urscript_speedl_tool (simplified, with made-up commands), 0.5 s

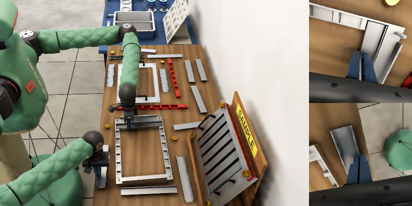R -226 1121 813, 0 100 0, -100 0 -5, 1. L -109 1117 1109, -1 100 0, -12 0 99, 6. Base. Camera 1154, 1 66 75, 100 -2 0

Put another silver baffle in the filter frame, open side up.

right: speedl(in_tool([-0.019, -0.094, -0.108, 0.01, 0.01, 1.02]), a=5)
right: rq_move(255)
left: speedl(in_tool([-0.107, 0.157, -0.058, 0.00, -0.01, -0.70]), a=5)
left: rq_move(144)
set_base([0.000, 0.000, 0.000])
